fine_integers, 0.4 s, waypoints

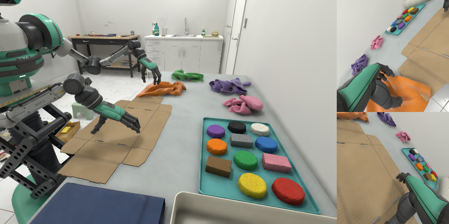R 578 -127 860, -5 -3 -100, 89 45 -6, 96, tips 15 -31 112, 21 124 112, 4 124 114, -13 125 109, -29 119 90. L 567 332 905, -1 0 -100, -96 27 1, 66, tips 15 -10 124, 21 -84 126, 4 -98 126, -12 -87 122, -27 -88 109. Base. Camera 878 -609 1228, -18 86 -47, 98 21 0
57779,-12723,85974,-16268,-26484,809,9600,1525,-3085,11181,2107,12443,11180,357,12396,11375,-1263,12472,10948,-2908,11909,9034,56742,33241,90522,18856,-25001,-169,6573,1517,-1009,12439,2119,-8412,12565,428,-9753,12561,-1244,-8670,12162,-2734,-8801,10888,0,0,0

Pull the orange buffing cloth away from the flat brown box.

58146,-5576,86298,-12319,-28730,426,9600,1523,-3064,11234,2107,12428,11189,362,12340,11356,-1268,12470,10952,-2953,12021,8874,56501,34018,90675,18675,-25196,-112,5273,1563,-1500,12383,2119,-8082,12515,431,-9056,12539,-1247,-8620,12163,-2734,-8781,10889,-6,4,1
